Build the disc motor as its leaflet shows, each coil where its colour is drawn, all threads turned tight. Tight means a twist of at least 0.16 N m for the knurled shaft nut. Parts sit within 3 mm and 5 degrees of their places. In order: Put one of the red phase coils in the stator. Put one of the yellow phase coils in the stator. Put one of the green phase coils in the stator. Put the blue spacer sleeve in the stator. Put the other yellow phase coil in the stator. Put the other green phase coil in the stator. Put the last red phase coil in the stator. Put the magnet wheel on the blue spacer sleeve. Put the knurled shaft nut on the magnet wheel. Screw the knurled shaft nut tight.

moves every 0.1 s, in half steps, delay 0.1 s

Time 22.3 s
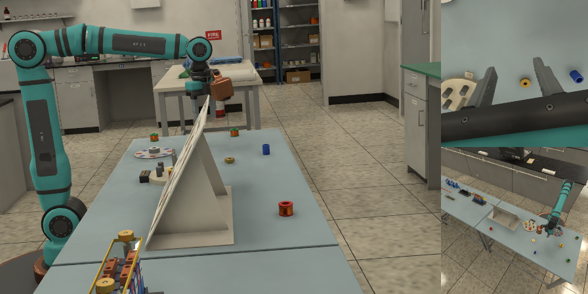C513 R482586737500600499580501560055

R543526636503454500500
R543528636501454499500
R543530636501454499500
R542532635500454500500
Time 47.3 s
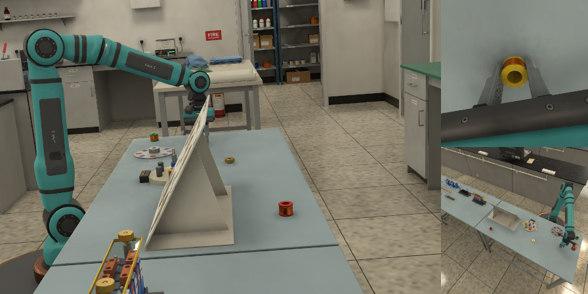C513 R473617779500600500401500515033

R492444457
R485438428
R480442396
R478448377
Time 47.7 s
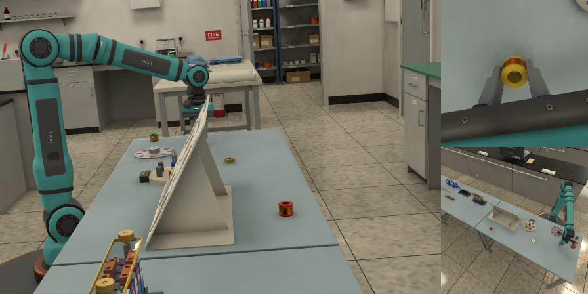C513 R472609772500600500401500515033

R476458364
R474466358
R474474355
R474478355
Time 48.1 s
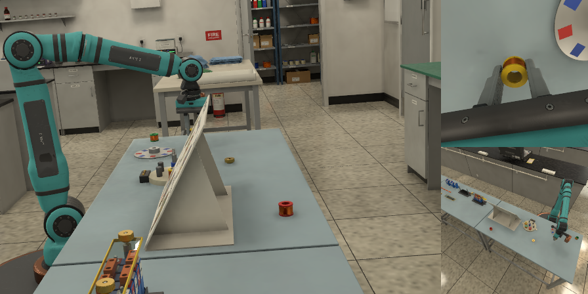C513 R468602750500600501401500515033

R474482355
R474486355
R472490354
R472492354
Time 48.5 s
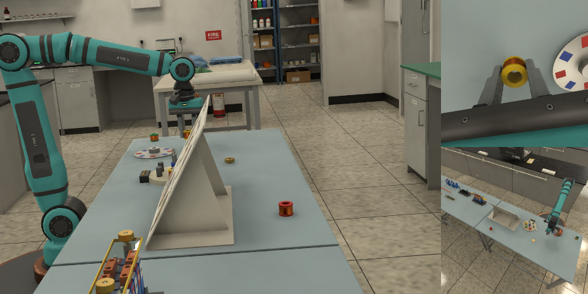C513 R464600727500600501401500515033

R474496353
R474500355497500500500
R475506362
R476512375
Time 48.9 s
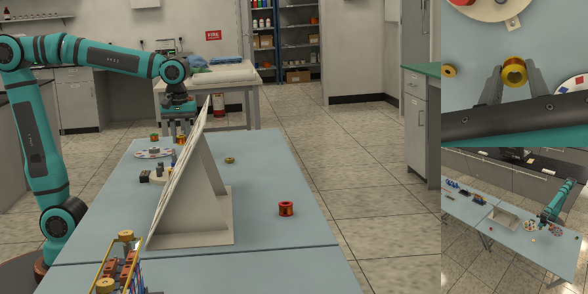C513 R460599703500600501401500515033

R483520405
R488524436
R493520467
hold
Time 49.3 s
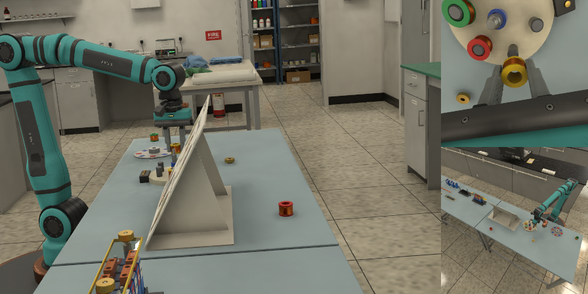C513 R457603688500600500401500515033

hold
hold
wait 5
R497506500
R497512500
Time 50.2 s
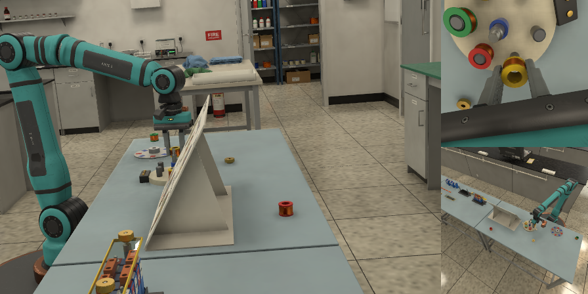C513 R457604687500600500401500515033

R497520500
R499524501
R499530501
R497534500
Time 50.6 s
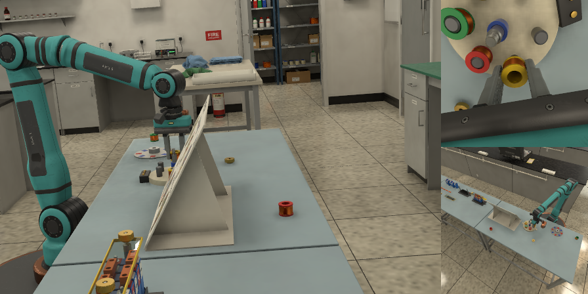C513 R457608687500600500401500515033

R497532500
R497526500
R499516501
hold
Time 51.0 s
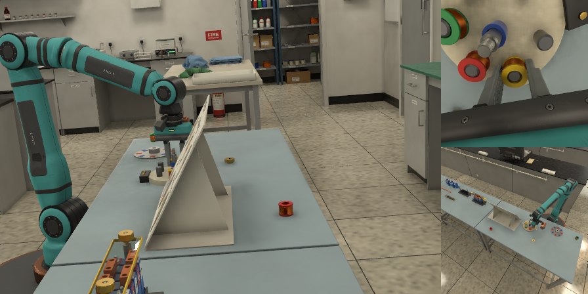C513 R457613687500600500401500515033

hold
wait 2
R497500500500500500511
hold
hold
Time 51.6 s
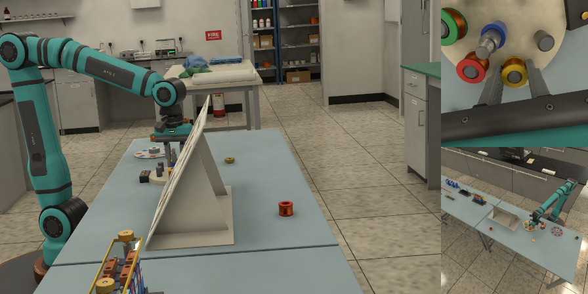C513 R457613687500600500401500515044

hold
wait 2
R500478500
R500460503
R496448513
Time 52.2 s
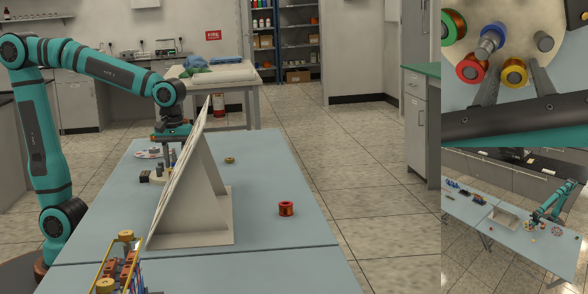C513 R457612687500600500401500515044

R491450528
R482460556
R476470585500500500511
R469480611
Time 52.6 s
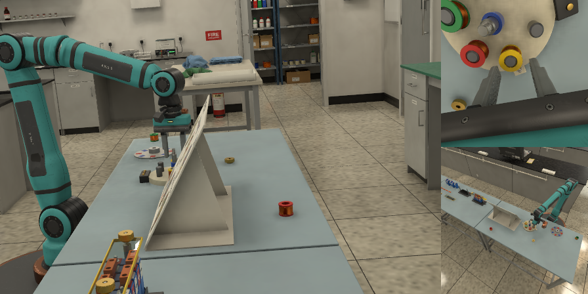C513 R456605692500600500401500515046

R464484627
R461488635
R461490638
R463492639
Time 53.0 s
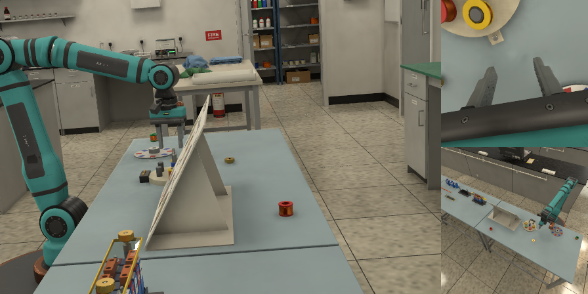C513 R450602713500600499401500515055

R463494639
R461496638
R461496638
R461498638
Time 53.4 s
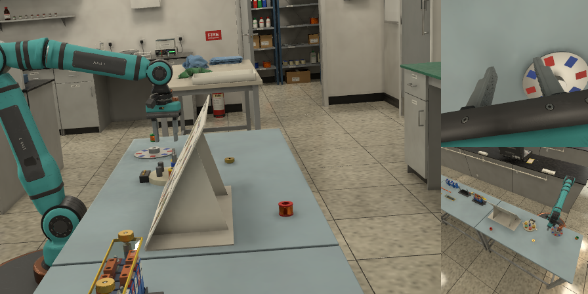C513 R445602735500600499401500515055

R463500639
R463500639
R463500639
R461502638
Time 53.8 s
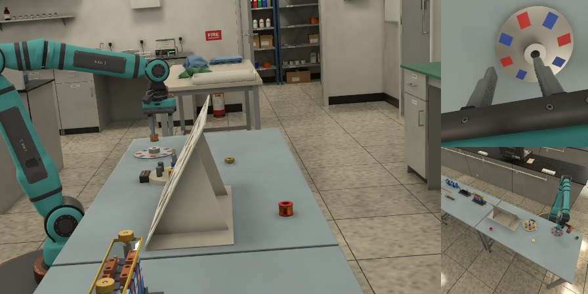C513 R439602758500600499401500515055

R460504639
R460506639
R461506641
R463508639
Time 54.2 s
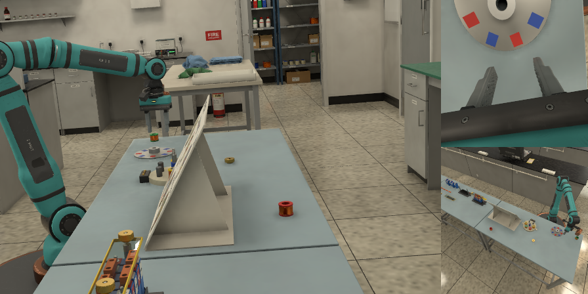C513 R433602780500600499401500515055

R463510637503500500500
R464516630
R467518616
R475522589
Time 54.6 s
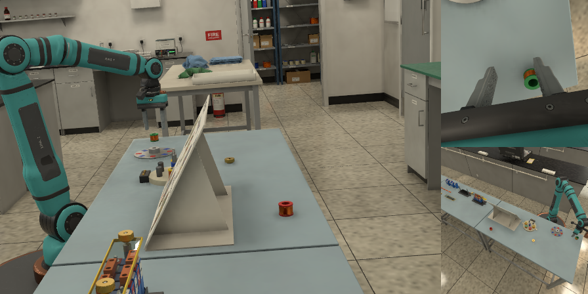C513 R427604802500600499401501515055

R482524559
R491518531
R496510513
hold
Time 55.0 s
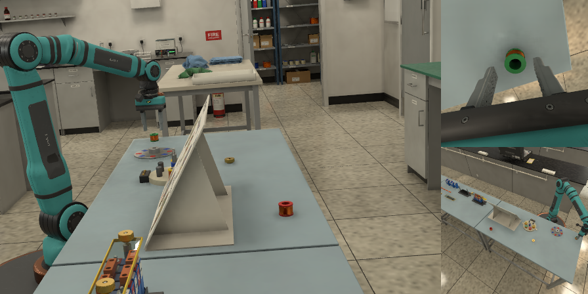C513 R425608812500600499401500515055

hold
hold
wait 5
R499508496
R500520494
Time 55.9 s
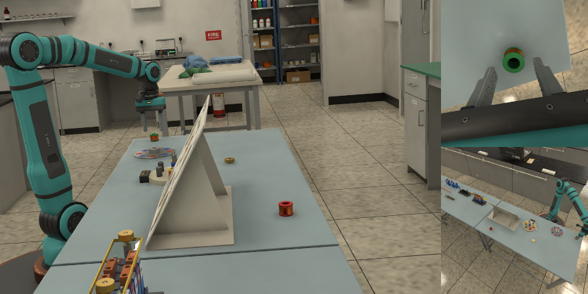C513 R425608812500600500401500515055

R499532496
R500540497
R499536499
R499530499
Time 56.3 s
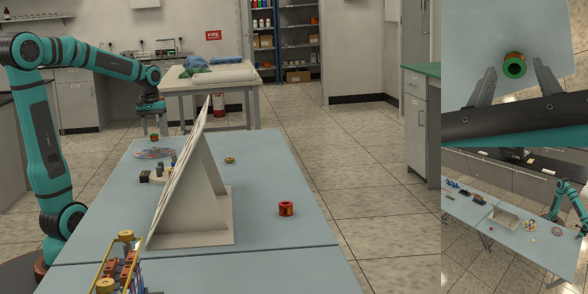C513 R425614812500600500401500515055

hold
hold
hold
R499498499500500500460
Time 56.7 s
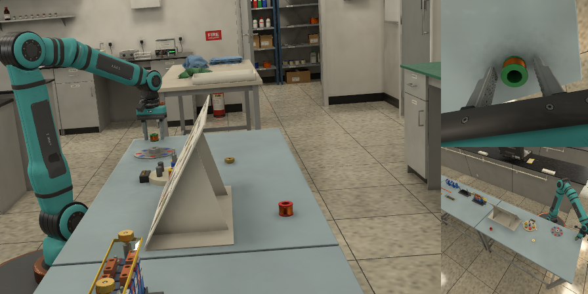C513 R425617812500600500401500515055

R499498499500500500460
R499498499500500500460
R499498499500500500490
R499498499500500500490
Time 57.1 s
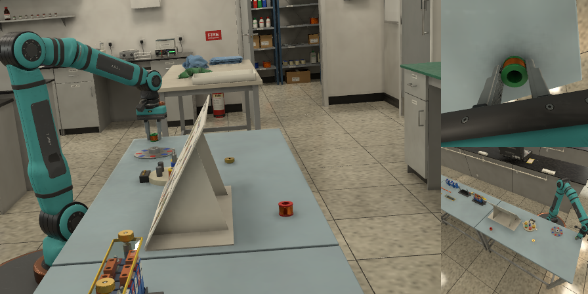C513 R425617812500600500401500515033

R499498499500500500490
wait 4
R499480496
R502462487500504500500
R503444463501506499500
R508438434500510500500
R513442404500512500500
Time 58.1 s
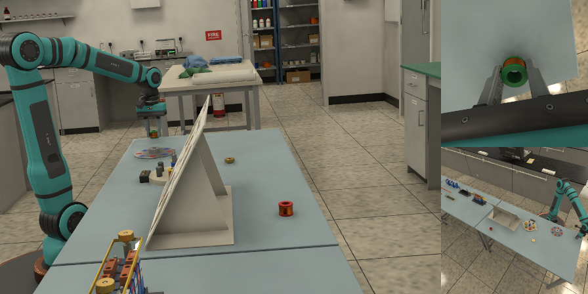C513 R426611809500600500401500517033

R516448384500512500500
R519458370499512499500
R519466364499512499500
R519472362499512499500
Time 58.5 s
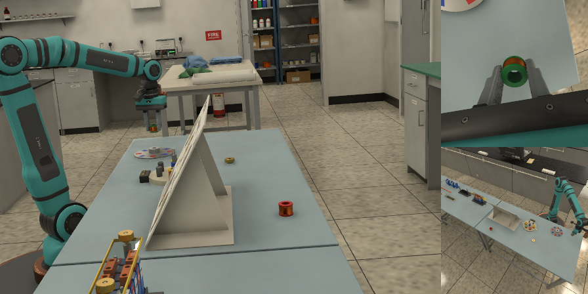C513 R428603791500600501403500524033

R520478363499512499500
R520482360497512500500
R520484360497512500500
R520486360497512500500
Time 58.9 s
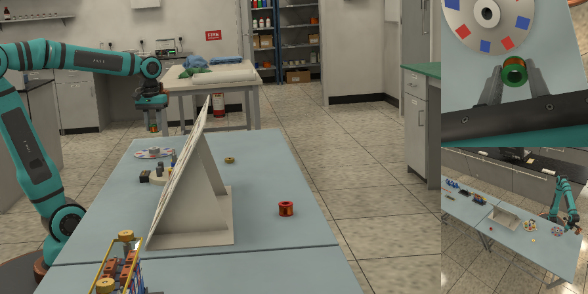C513 R432600768500600501405499530033

R520488360497512500500
R520490360496510499500
R520492360496510499500
R520494360496510499500
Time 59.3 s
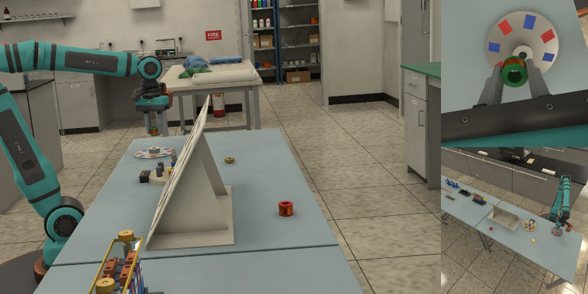C513 R435598746500600501407499536033

R522496359497512500500
R522498359497512500500
R522500359497512500500
R520502357497512500500
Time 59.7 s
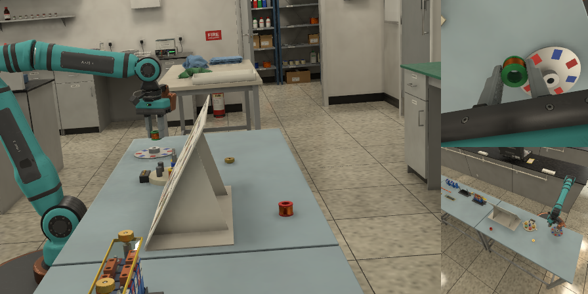C513 R438598726500600501409499541033

R520502357497512500500
R519506359497512500500
R520508360497512500500
R519512370497512500500
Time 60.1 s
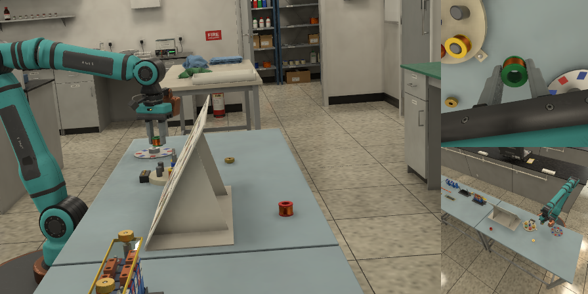C513 R442599701500600501412500548033

R517516383497512500500
R511522411497510500500
R508524439497508500500
R503518469
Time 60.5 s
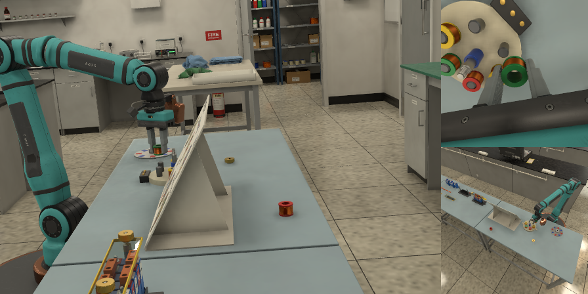C513 R445602683500600501416500554033

hold
hold
hold
hold
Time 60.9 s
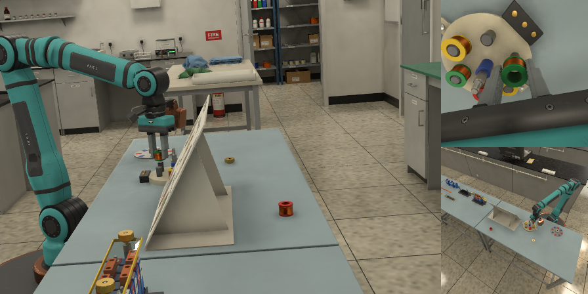C513 R445604680500600500417500555033

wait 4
R499506501
R499512501
R499520501
R497524500
R497530500
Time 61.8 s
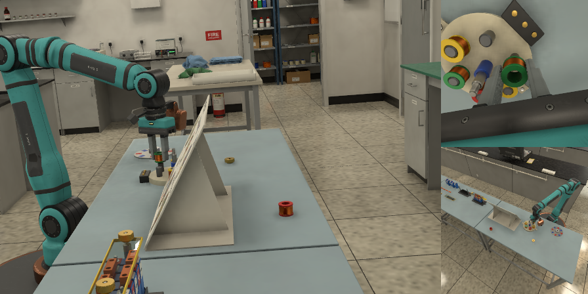C513 R445606680500600500417500555033

R497534500
R499532501
R499526501
R499516501
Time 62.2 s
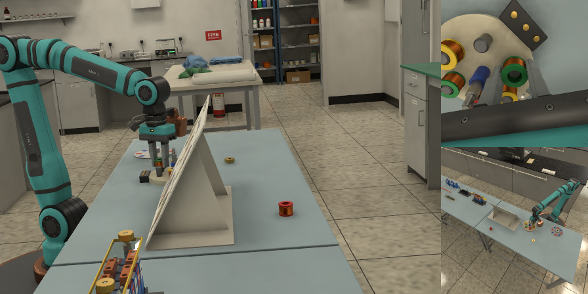C513 R445612680500600500417500555033

hold
hold
hold
R497500500500500500511
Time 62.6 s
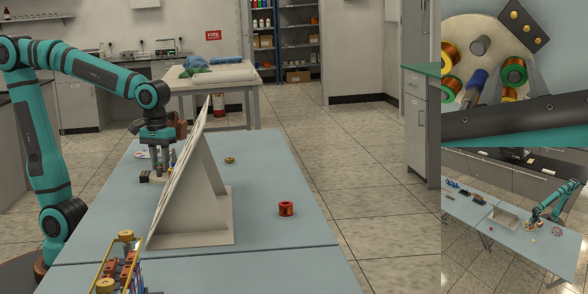C513 R445613680500600500417500555033

hold
hold
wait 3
R500480500
R500462500
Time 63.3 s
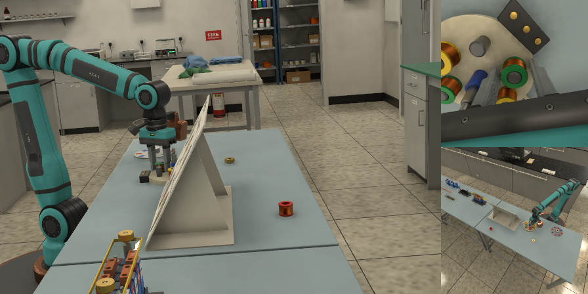C513 R445613680500600500417500555044

R499432501
R499410501
R497390500
R497378500
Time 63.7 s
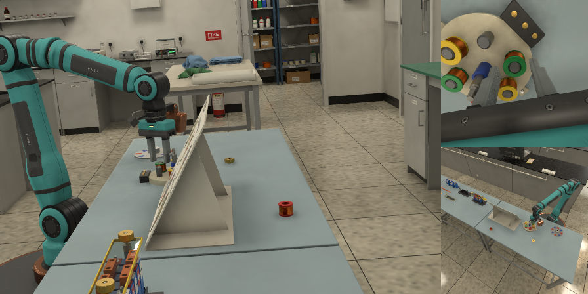C513 R445603680500600500416500555044

R497376500
R499382501
R499400501
R500420500
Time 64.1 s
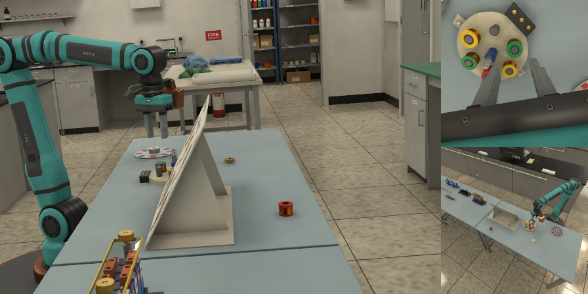C513 R445583680500600500416500555044

R497450500
hold
R497492500
hold
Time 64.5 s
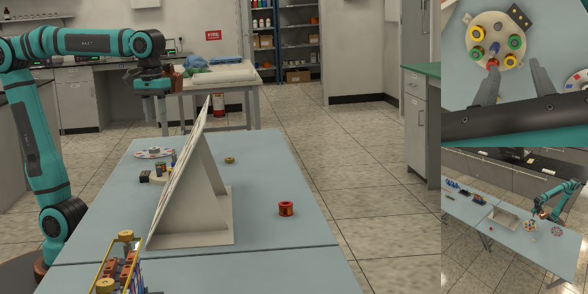C513 R445575680500600500416500555044

hold
B500499500
B499496500
B498492500
B498488500
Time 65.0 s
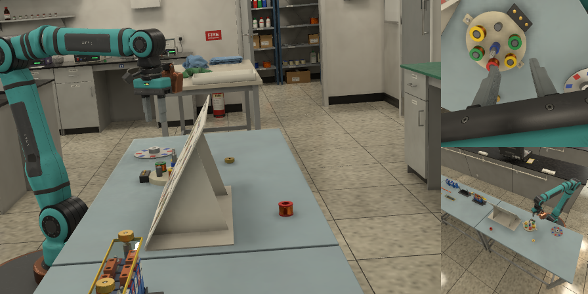C513 R445575679500600500417500555044

B497484500
B496479500
B495475500
B494471500
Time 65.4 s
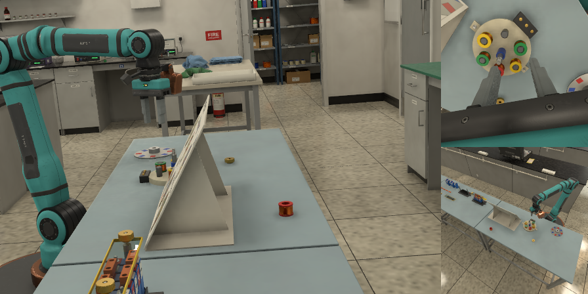C513 R445575672500600500417500555044

B494467500
B493463500
B492459500
B491455500
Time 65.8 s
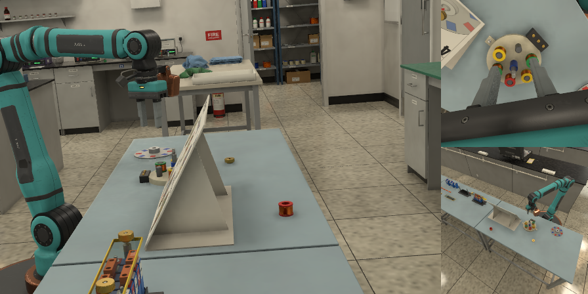C513 R444575658500600500417500555044

B491452500
B490449500
B489446500
B489442499
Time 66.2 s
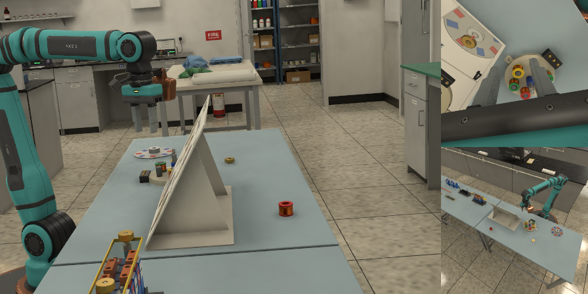C513 R442575637500600500417500555044

B489439499
B488437500
B487434500
B487432500
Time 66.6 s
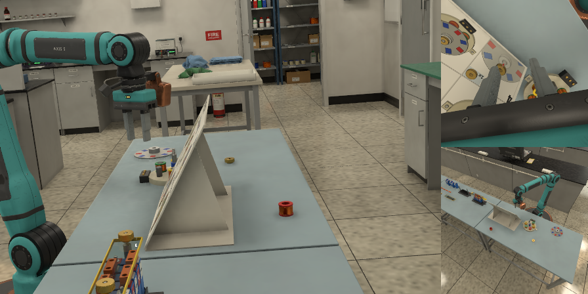C513 R441575611500600500417500555044

B486430500
B486428500
B486426500
B486425500
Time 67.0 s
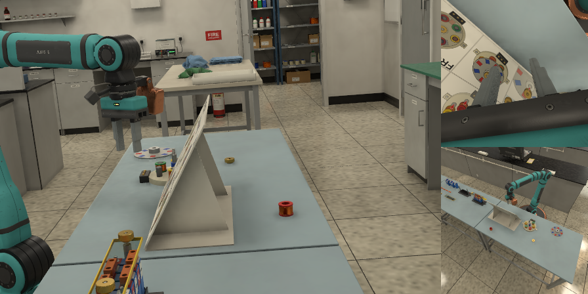C513 R438575581500600500417500555044

B485424500
B485423499
B485422499
B485422500
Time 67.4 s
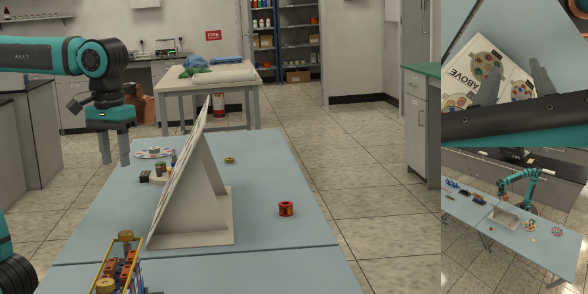C513 R436575549500600500417500555044

B484422500
B485422500
B485422500
B485422500
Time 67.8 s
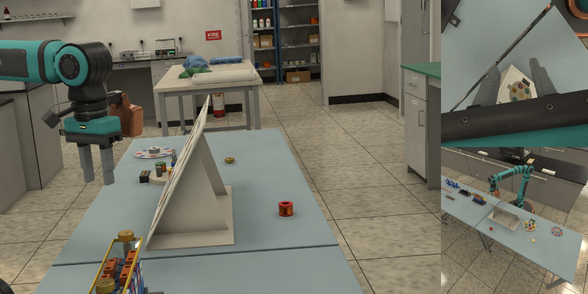C513 R434575516500600500417500555044

B485423500
B485424500
B485425500
B486427499
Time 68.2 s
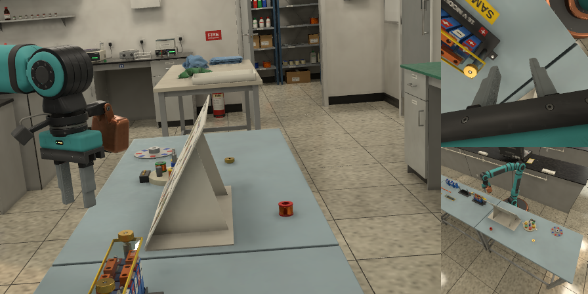C513 R431575484500600500417500555044

B486429499
B487430500
B487432500
B487435500
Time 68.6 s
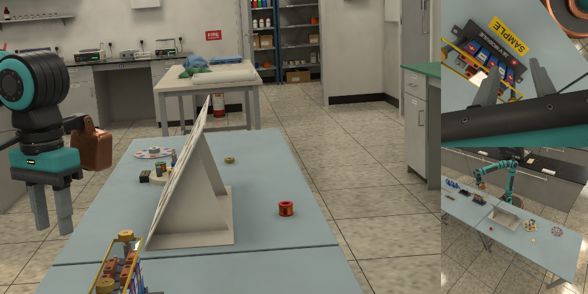C513 R429575454500600500417500555044

B488438500
B489440500
B489442500
B489446500
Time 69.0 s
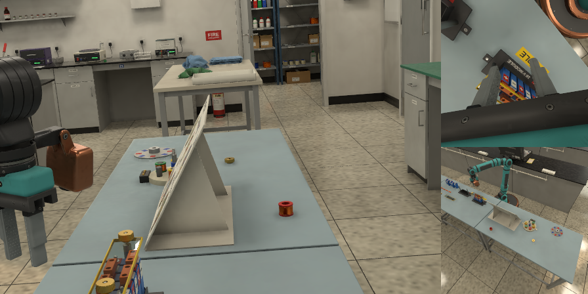C513 R427575428500600500417500555044

B490449500
B491453500
B492456500
B492460499
